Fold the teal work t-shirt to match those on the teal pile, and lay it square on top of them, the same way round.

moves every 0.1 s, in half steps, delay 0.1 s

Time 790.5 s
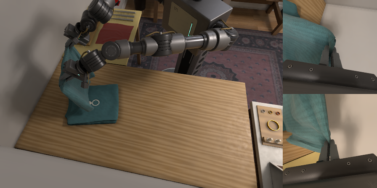C563 R393660403426566493434425494004e467612461 L398660352415552492448415496007e513642382

B556499491
B560499490
B560499491
B558500493
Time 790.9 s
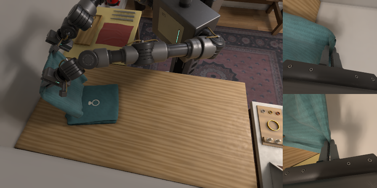C563 R373661395426567496433426496004e449612452 L376662344415553495448415497007e492642371

B552500493
B544500493
B533500493
B521500496
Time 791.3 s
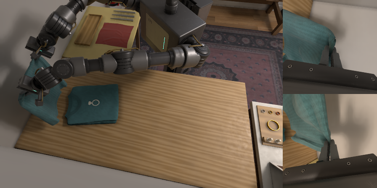C563 R352662386426567497433426497004e430612442 L354662335415553496447415498007e472642360

hold
hold
L508494502
hold
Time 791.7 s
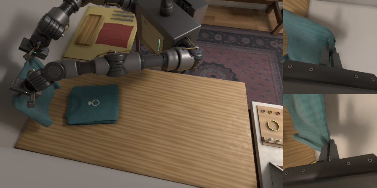C563 R345661385426567498433426498004e425612440 L347662334415553497447415499007e466642358

hold
hold
hold
hold
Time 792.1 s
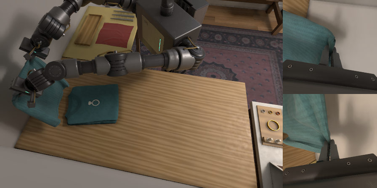C563 R345661385426567498433426498004e425612440 L347662333415553497447415499007e466642358

hold
hold
hold
hold
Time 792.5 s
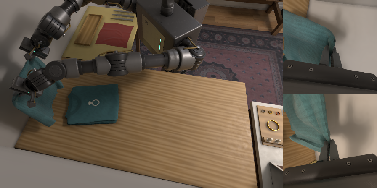C563 R346661385426567498433426498004e425612440 L347661333415553497447415499007e466642358

hold
hold
hold
L502502501
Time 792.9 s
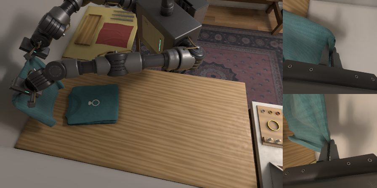C563 R346661385426567498433426498004e425612440 L347661333415553497447415499007e466642358

hold
hold
hold
hold
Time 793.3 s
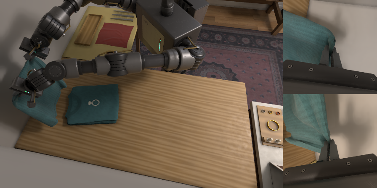C563 R345661385426567498433426498004e425612440 L347662333415553497447415499007e466642358

hold
hold
hold
hold
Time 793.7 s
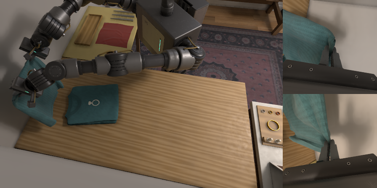C563 R346661385426567498433426498004e425612440 L347661333415553497447415499007e466642358

hold
hold
hold
hold
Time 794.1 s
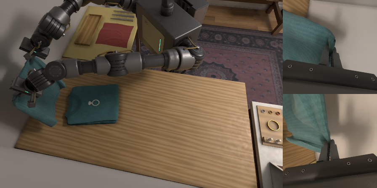C563 R346661385426567498433426498004e425612440 L347661333415553497447415499007e466642358

hold
hold
hold
hold
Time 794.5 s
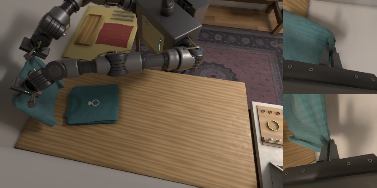C563 R346661385426567498433426498004e425612440 L347661333415553497447415499007e466642358

hold
hold
hold
hold
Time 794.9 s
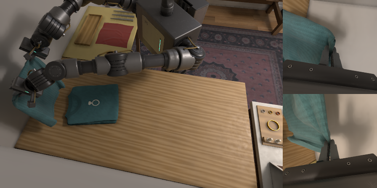C563 R346661385426567498433426498004e425612440 L347661333415553497447415499007e466642358

hold
hold
R500506500 L503506499
R501512498 L503510499
R501518498 L502516496
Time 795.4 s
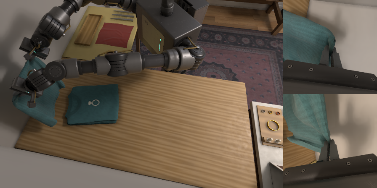C563 R345662385426567498433426498004e425612440 L347662333415553497447415499007e466642358

R502520496500498500500 L502520496500498500500
R502522496 L504524497
R504526497 L505526498e502502501
R504528497500498500500 L507526499500498500500e501502503
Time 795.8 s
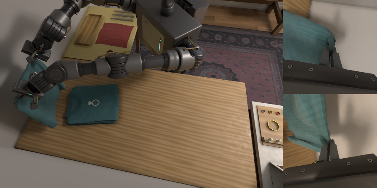C563 R346666384426567497433426497004e424613440 L347666333415553496447415498007e467643357

R504528496 L508530497501498498500e500502496
R506528496499498497500 L511532496501498498500e510496471
R508528497 L513528496501498498500e516496450
R510522498501498498500 L516518495e519494445
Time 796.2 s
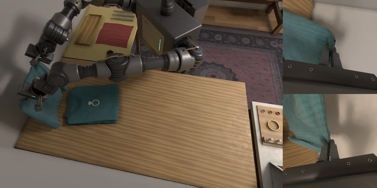C563 R346671383427568496432426497004e423615440 L349672332416553495447416497007e467644355

R513516496501498498500 L517512497501500498500e519492449
R517508497 L521508499501500498500
R521506502499500497500 L524506501
R528506503 L530506502501500498500
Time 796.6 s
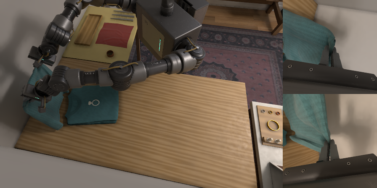C563 R348674382427569496432427496004e422615440 L351674331416555495445416497007e471644344

R530506502501500498500 L533504501
R536506500502500496500 L537504503500500496500
R539504502 L538504504
R540502504499500497500 L538504505
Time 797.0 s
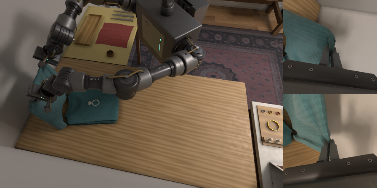C563 R355675383429570496430429496004e423613442 L359675332418557495443418497007e477644333

R539502506499500497500 L538504504501500498500
R538504504 L538506504500502496500
R537508503502500496500 L537506503
R535508502 L535508502
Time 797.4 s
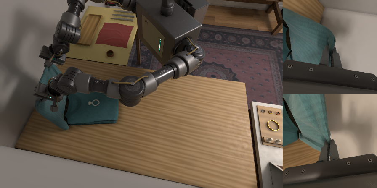C563 R363675384430571496429430496004e424611443 L366675332419558495442419497007e482643325

R532510503499500497500 L532510503501500498500
R532510503499500497500 L531510500
R532512503 L530512502501500498500
R533514501501500498500e518484496 L532514503501500498500
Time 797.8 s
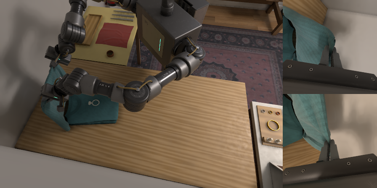C563 R370677384431573495427431496004e424609444 L373677332419559495441419497007e487644319

R533516501501500498500e524480492 L532514503501500498500
R530514502e521482495 L532514503499500497500e519492485
R530514504501500498500 L530516502
R530518504 L528516503501500498500
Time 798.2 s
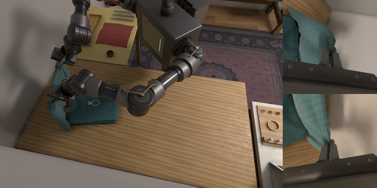C563 R376679384432573496427432496004e427607443 L379679333420560495440420497007e491645314

R528518503500500496500 L527518500502500496500
R527518500 L527518500
R529518501 L529520501
R529520501 L528522503499500497500
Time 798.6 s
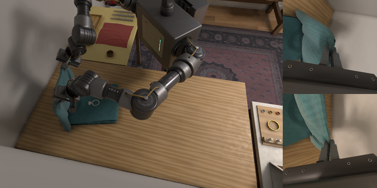C563 R381683385434575496425433496004e428607442 L384683333421562496438421496007e495646311

R526522502501500498500e515490492 L528522503
R523524503e523486489 L524522501500500496500
R523524503e520488492 L524524501
R526524502501500498500 L523524503
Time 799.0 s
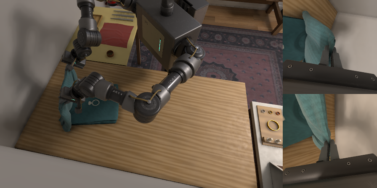C563 R386687385434575496425434496004e430606440 L390687334423563496437423497007e498648308

R524522501499500497500 L523524503501500498500
R521522502 L520522501
R520520501 L519520503501500498500
R517520502501500498500 L517518502499500497500
